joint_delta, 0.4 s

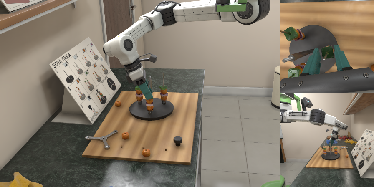R joints 29 85 -104 88 -77 92 -132, 720 132 941, -39 -8 -92, -19 98 0, 37. Torso joints 452. Base. Camera 475 1347 1494, 20 -89 -41, -98 -20 -6

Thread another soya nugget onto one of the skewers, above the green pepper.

R499505505498504504499502 B500500500
